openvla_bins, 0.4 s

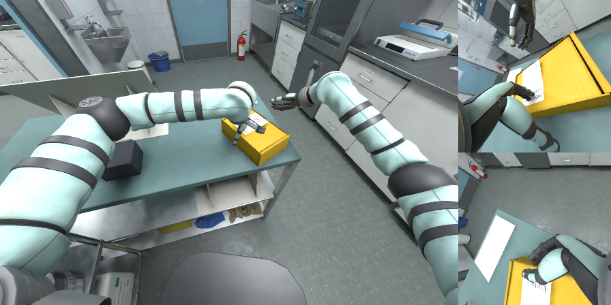R 172 -191 585, -88 -11 46, 44 17 88, 17, tips 13 25 105, 17 54 106, 4 54 105. L 39 -68 553, -15 63 76, -36 68 -64, 81, tips 12 10 103, 18 -90 104, 3 -90 105. Base. Camera 1344, -2 -62 -78

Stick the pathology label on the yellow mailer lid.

128 128 128 128 128 128 54 128 128 128 128 128 128 128 128 128 128 128 128 128 128 128 255 128 128 128 128 128 128 128 128 128 128 128 128
